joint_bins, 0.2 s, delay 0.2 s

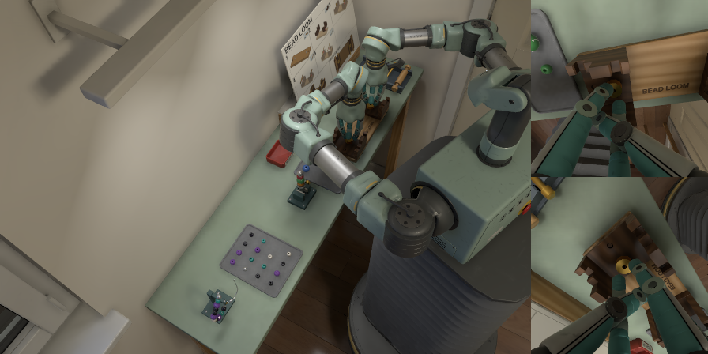R joints 77 37 -82 89 -135 109 67, 543 -214 76, 0 0 -100, -64 77 1, 31, tips 0 34 129, 14 14 156, -15 8 155. L joints 88 2 -102 82 -118 93 2, 487 -59 74, -1 0 -100, 65 -76 -1, 31, tips 0 -34 130, 11 -12 155, -18 -11 156. Torso joints 386. Base. Camera -197 658 1309, 49 -27 -83, -62 -78 -11

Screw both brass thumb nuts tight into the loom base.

136 126 114 126 140 117 48 54 128 128 128 128 128 128 128 128 128 122 130 137 130 116 140 210 54 128 128 128 128 128 128 128 128 128 128 128 128 128
